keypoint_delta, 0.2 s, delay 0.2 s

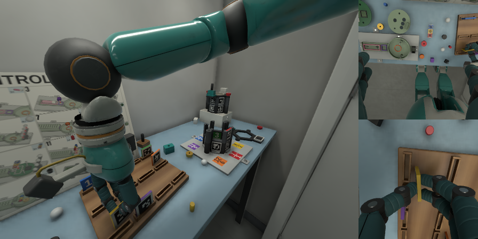R -111 234 155, 0 100 0, -85 0 53, 0, tips 0 -7 145, 12 8 146, -12 8 146. L -312 -33 40, 0 100 0, 74 0 67, 126, tips 0 75 145, 12 -74 147, -12 -74 147. Base. Head -42 21. Camera 289, 0 36 93, 100 0 0

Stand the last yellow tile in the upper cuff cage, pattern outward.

R501477501500500500500500500t500531479i500475486m500474485 L500500500 B500500500
